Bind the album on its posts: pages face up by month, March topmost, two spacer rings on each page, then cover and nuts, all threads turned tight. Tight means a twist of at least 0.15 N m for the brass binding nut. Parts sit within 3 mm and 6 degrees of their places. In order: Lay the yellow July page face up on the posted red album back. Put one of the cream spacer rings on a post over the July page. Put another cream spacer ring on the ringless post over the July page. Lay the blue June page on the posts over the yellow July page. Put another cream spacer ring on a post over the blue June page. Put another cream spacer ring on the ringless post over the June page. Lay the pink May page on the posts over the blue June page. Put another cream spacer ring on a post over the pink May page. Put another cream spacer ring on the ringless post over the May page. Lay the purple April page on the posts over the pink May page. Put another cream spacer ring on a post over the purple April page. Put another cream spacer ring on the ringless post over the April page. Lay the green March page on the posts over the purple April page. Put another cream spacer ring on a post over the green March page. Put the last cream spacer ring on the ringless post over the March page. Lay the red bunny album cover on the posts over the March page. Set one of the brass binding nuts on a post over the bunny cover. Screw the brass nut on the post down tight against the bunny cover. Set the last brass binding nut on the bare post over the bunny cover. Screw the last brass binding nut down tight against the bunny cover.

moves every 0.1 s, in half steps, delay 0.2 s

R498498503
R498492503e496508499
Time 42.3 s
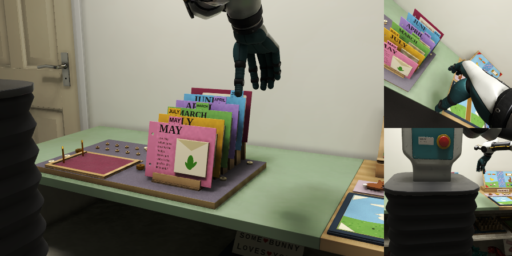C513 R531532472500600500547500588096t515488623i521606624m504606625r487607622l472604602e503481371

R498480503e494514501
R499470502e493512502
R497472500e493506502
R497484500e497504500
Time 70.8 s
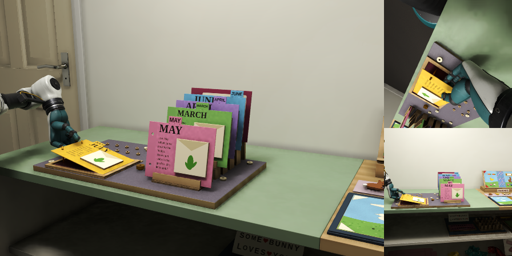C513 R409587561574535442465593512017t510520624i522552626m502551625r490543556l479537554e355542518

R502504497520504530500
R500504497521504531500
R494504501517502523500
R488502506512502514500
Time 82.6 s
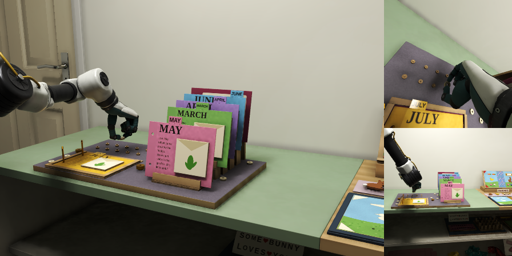C513 R436586574501600500566499575005t518531607i518559608m506543569r490541561l479540555e392534480

R420484464
R438486473
R457490480
R473494489
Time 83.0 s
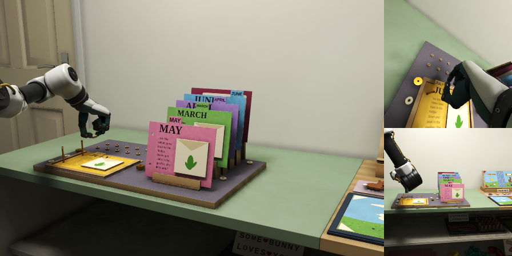C513 R420583567500600500566499575005t518531607i518559608m506543569r490541561l479540555e385536470

R486498495
hold
hold
hold
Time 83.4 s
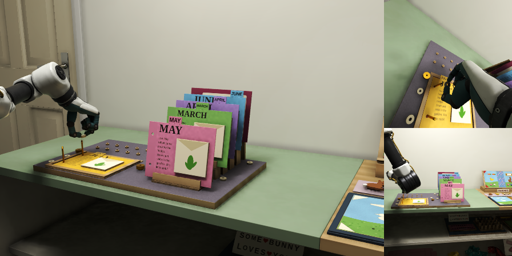C513 R417582565500600500566500575005t518531607i518559608m506543569r490541561l479540555e382537468

hold
hold
R498498503
hold
R498498503
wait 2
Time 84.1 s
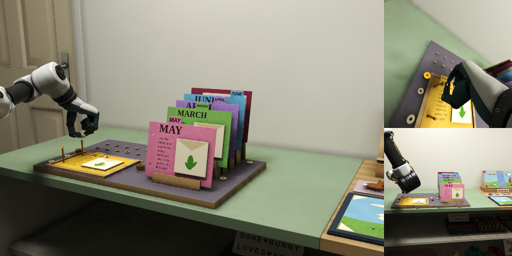C513 R417582565500600500566500575005t518531607i518559608m506543569r490541561l479540555e382537468

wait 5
R495500504
R492504507499500502500
R487508510
R486508512499500502500
R488510509499500502500
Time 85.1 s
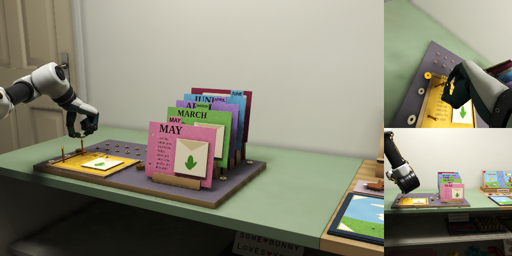C513 R416583566499600500566501575005t518531607i518559608m506543569r490541561l479540555e380538470

R496508505
R500508503
R502508501
R502508501
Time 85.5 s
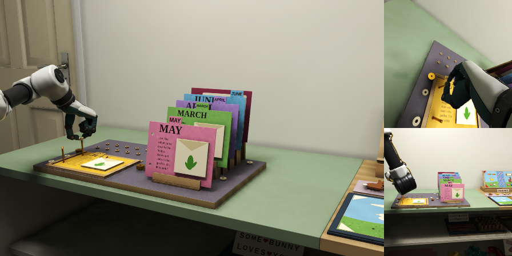C513 R415585567498600499566502575005t518531607i518559608m506543569r490541561l479540555e378539471

hold
R499500502
hold
R497498500
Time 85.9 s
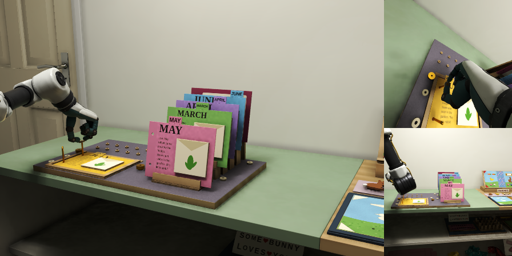C513 R415587567498600499566502575005t518531607i518559608m506543569r490541561l479540555e378539472

hold
hold
R499498502503500502500
R499500502505500506500
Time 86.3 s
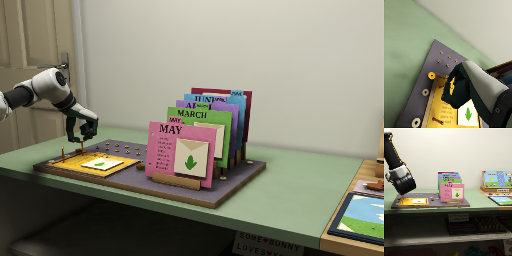C513 R415587567498600499566502575005t518531607i518559608m506543569r490541561l479540555e378539471

R497500500505500506500
R496500499505500506500
R498500499505500506500
R500502497505500506500
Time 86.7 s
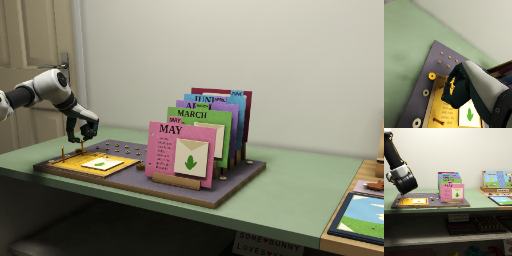C513 R415587567495600502566502575005t518531607i518559608m506543569r490541561l479540555e380538470

R501508498
R499516502502500501500
R499528502
R496534502
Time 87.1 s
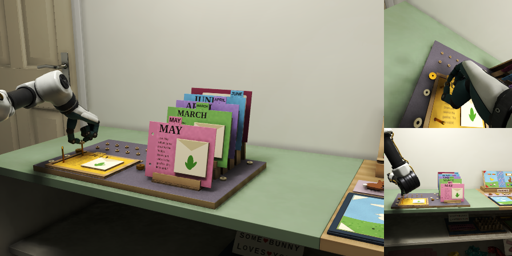C513 R415588567492600505566502575005t518531607i518559608m506543569r490541561l479540555e381537468

R496534502
R498528503
R499520502
R497512500
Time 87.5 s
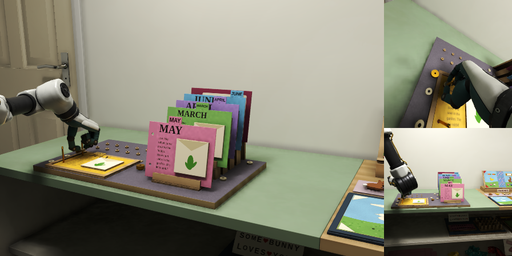C513 R415595567491599505566502575005t518531607i518559608m506543569r490541561l479540555e378539470

hold
hold
hold
Ri500498500
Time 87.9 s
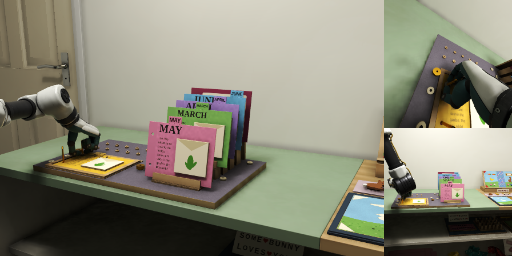C513 R415597567492600505566502575005t518531606i518559608m506543569r490541561l479540555e377539470

Rt499500500i500499500
Rt500497501i500502500
Rt500495500i500505499
Rt500493500i499510499m500500501r500500501l500500501
Rt500496500i499508500m500500502r500500502l500499502
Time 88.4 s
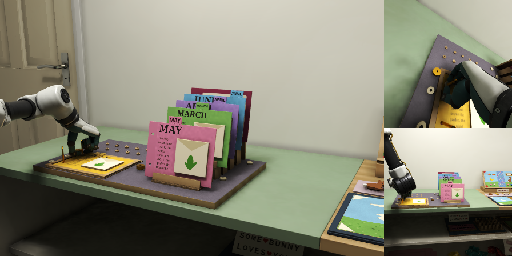C513 R415597567492600505566502575008t517529607i518561608m506543569r490541561l479540555e377539470

Rt500499500m500500504l500499503
Rm500500504r500500502l500499503
R499490502r500500502
R499480502r500500502
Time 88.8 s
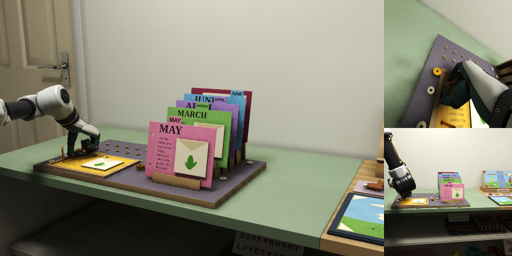C513 R415597567492600505566502575016t517525607i517569608m506543573r490541563l479539558e377539470

R499460502r500500502l500500501
R500440500
R499432502r500499501
R499444502
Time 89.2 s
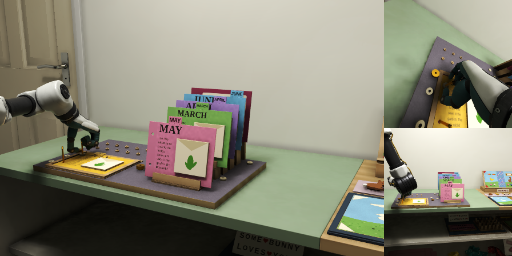C513 R415591567492600505566502575015t517526607i517569608m506543574r490541565l478539559e380538469

R497466500
R497484500
hold
hold
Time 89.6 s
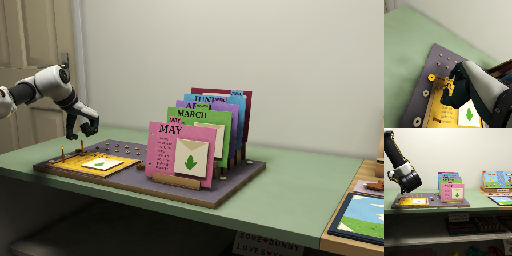C513 R415584567492600505566502575015t517526607i517569608m506543574r490540566l478539559e384536467

R514500498498502499500
R534502491496502495500
R569506479492504491500
R594512469488504486500
R615514465487506485500
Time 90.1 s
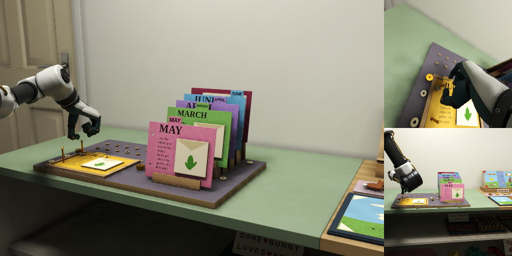C513 R419584566494600504567501575015t517526607i517569608m506543574r490540566l478539559e389533467

R618514464485506483500
R618514464485508483500
R615512465486506482500
R607512466488506483500
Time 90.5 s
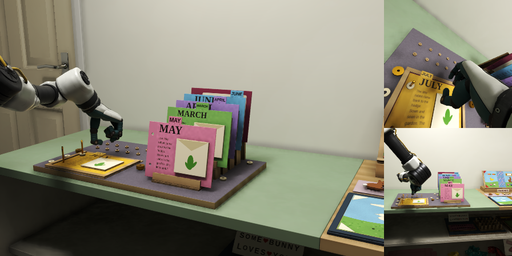C513 R441587558503600495570502572015t517526607i517569608m506543574r490540566l478539559e400525467

R594510469488506486500
R577508476490504487500
R560506481493504490500
R540504488495502494500
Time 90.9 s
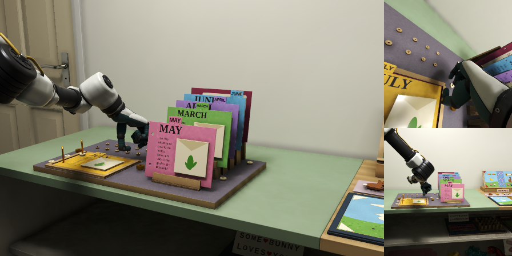C513 R462590551512598486573501569015t517526607i517569608m506543574r490540566l478539559e405522471

R524500491496502495500
R511498496
hold
R499498502
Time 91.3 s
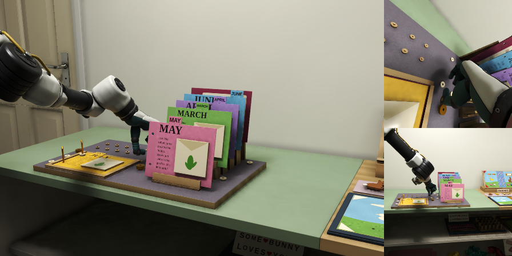C513 R470591549516597482573500568015t517526607i517569608m506543574r490540566l478539559e406522473

hold
hold
hold
hold
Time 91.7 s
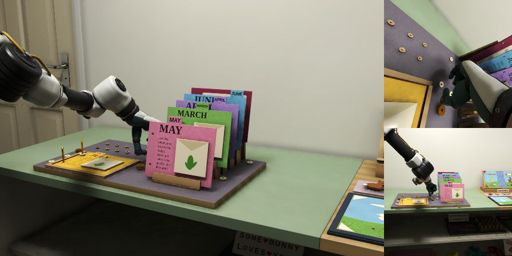C513 R470591549517597482574500568015t517526607i517569608m506543574r490540566l478539559e405523473

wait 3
R500506500
R500518500
R502528501
R500532503
R500526503
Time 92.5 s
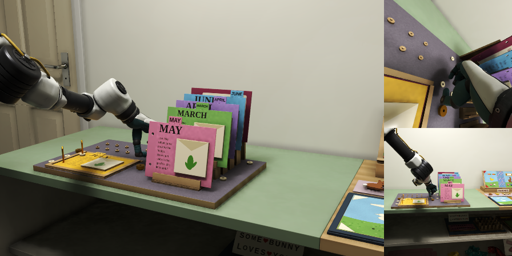C513 R471595549516597482574500568015t517526607i517569608m506543574r490540566l478539559e404525475

R499516502
hold
hold
hold
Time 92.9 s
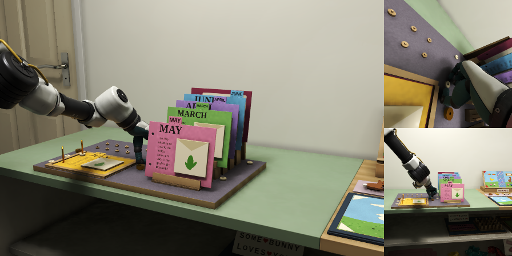C513 R471599549517597482574500568015t517526607i517568607m506543574r490540566l478539559e402527477

hold
R498498499
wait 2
Rt500505500i500495501
R498498499
Ri500495500
Ri501494500
Rt500501500i501494500
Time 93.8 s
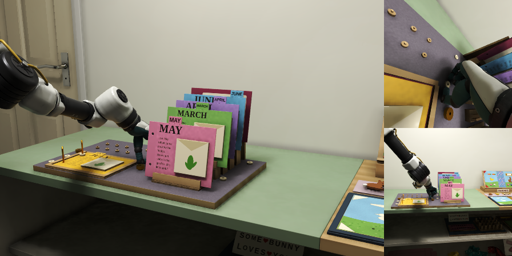C513 R471599549517597483573500568010t517529607i517566608m506543574r490540566l478539559e402527477

Rt500497500i501495500
Rt500496500i501495500
Ri501495500
Ri500495500
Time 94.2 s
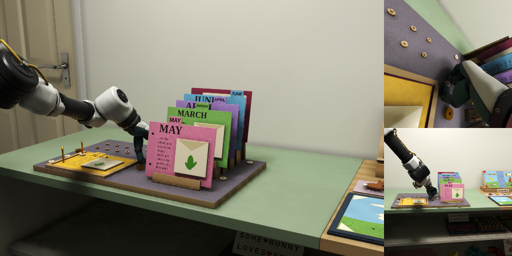C513 R471599549517597483574500568007t517529607i518560608m506543574r490540566l478539559e402527477

Ri500495500
Ri500495500
Ri501495500
Rt500503499i500498499r500500499
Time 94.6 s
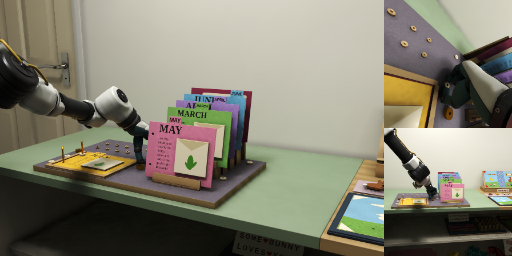C513 R471599549517597483574500568008t517527607i519556608m506543574r490540566l478539559e402527477

Rm500500498r500500498l501500498
Rt500504498i500498498m500500497r500500497
Rt500503499m500500497r500500497l501500497
Rm500500497
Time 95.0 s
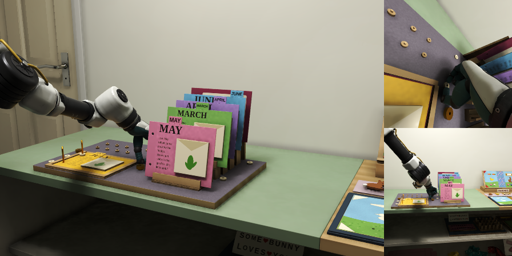C513 R471599549516597483574500568006t517528607i519556608m506543573r490540565l479539559e402527477

Rr500501498l500501498
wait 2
R500496500
R499490502
R499476502
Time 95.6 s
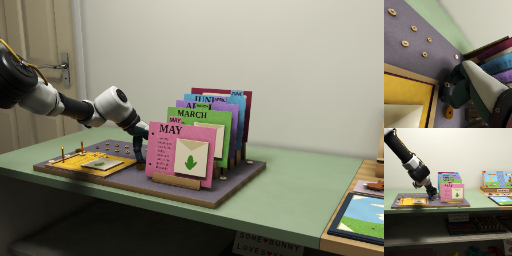C513 R471598549516597483574500568006t517529607i518556608m507543569r491541561l479540555e402527477

R492460501500498500500
R462454501500494500500
R427456500500490500500m500501499r499501499
R393466499500486500500
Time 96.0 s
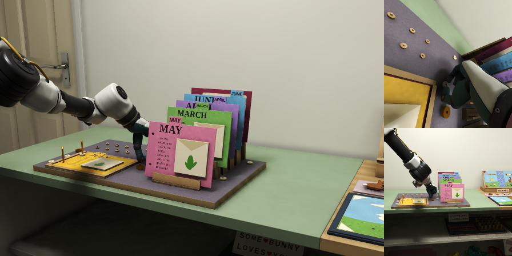C513 R470594549517597482573500568005t518529607i519556608m507543569r491541561l479540555e404523472

R377472499500484500500
R367478499499482502500
R366478501499482502500
R366480501499480502500
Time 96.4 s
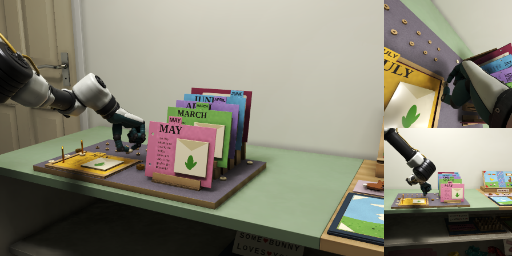C513 R450588548518597484566499575006t518529607i519556608m507544568r490541561l479540555e401522462

R370480502500482500500
R382480500500484500500
R393482501499486502500
R413484502499488502500
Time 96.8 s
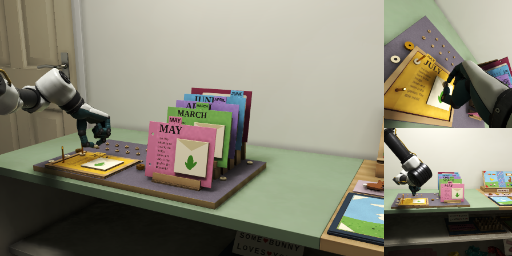C513 R425584549520597487557499582006t518529607i519556608m507544568r490541561l479540555e385530456

R432488503500490500500
R453492502500492500500
R470496503
R486496502
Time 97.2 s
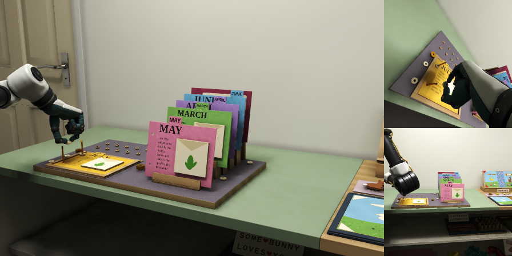C513 R409582549521597488550500586006t518529607i519556608m507544568r490541561l479540555e370536455

R493498502
hold
hold
hold
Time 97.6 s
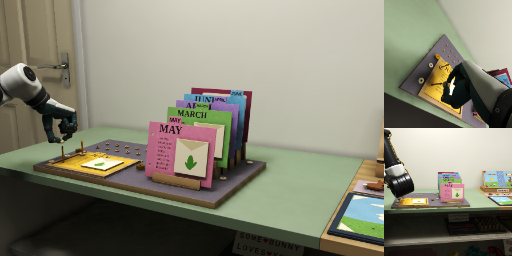C513 R407581549521597488549500587006t518529607i519556608m507544568r490541561l479540555e367537455

hold
hold
R499498504
hold
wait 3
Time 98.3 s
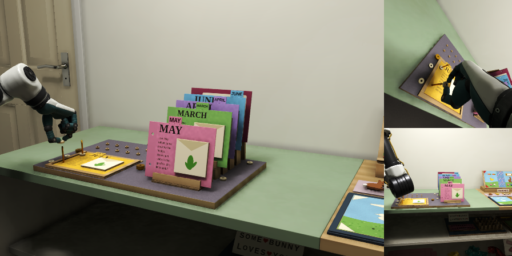C513 R407581549521597488549500587006t518529607i519556608m507544568r490541561l479540555e367537456

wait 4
R496506505
R495512506
R495514506
R499510504
R502510504
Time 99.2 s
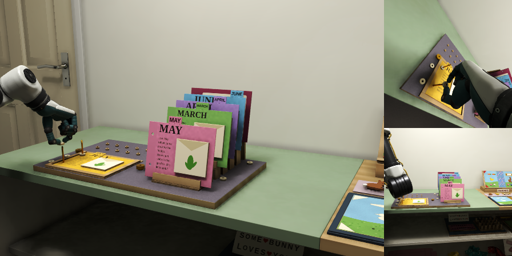C513 R406583549521597488549500587006t518529607i519556608m507544568r490541561l479540555e366538457

R503508502
R499508502
R499504502
hold
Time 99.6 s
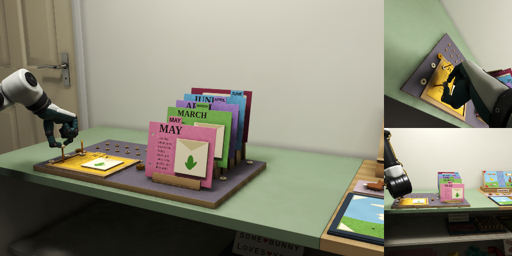C513 R407586550521597488549500587006t518529607i519556608m507544568r490541561l479540555e366538457

R499500502
hold
hold
hold
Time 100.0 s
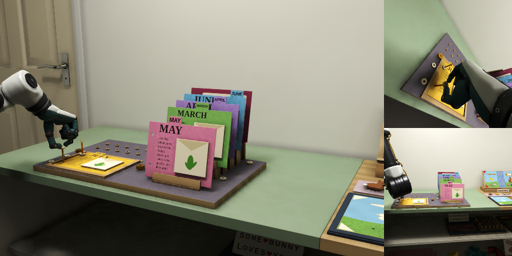C513 R407586550521597488549500587006t518529607i519556608m507544568r490541561l479540555e365538457

R499498502504500508500
R500498503508500516500
R500500500510500520500
R500502500511500521500
R498502499511500521500
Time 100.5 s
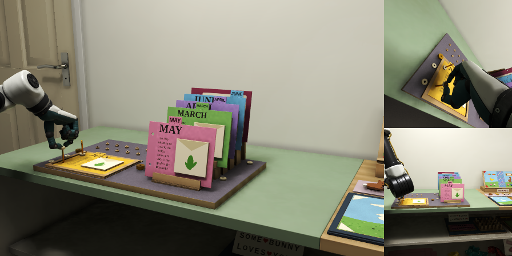C513 R407586550515599491549500587006t518529607i519556608m507544568r490541561l479540555e372535454

R500502500511500519500
R500508500507500513500
R499516502
R499526502
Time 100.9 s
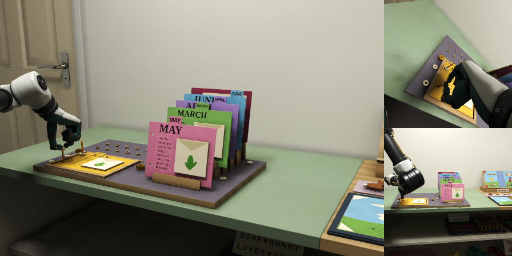C513 R407587550502600499549500587006t518529607i519556608m507544568r490541561l479540555e381530450

R498534503
R498534503
R498528503
R499520502
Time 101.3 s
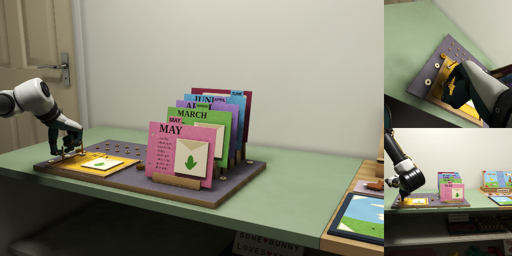C513 R407593550500600499549500587006t518529607i518556608m507544568r490541561l479540555e377532452

R499512502
hold
hold
Rt500500499
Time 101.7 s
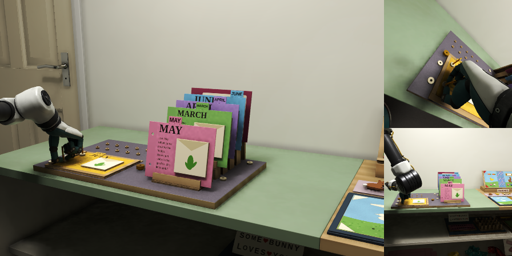C513 R407597550500600500549500587006t518529607i519556608m507544568r490541561l479540555e375533452

Rt499500500i500499500
Rt500499500i500501500
Rt500497501i500504500
Rt500495500i499506500
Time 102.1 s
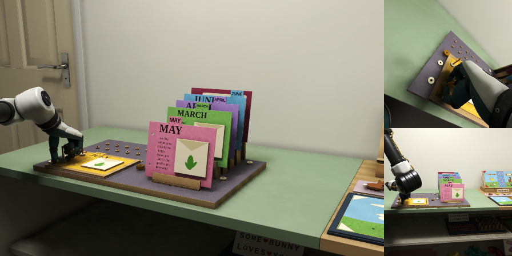C513 R407597550500600500549500587006t517529607i519556608m507544568r490541561l479540555e375533452

Rt500494501i499512500m500500502r500500502l500500502
Rt500499499r500499503l500499503
Rm500499505r500498503
R499496502r500499503l500499502
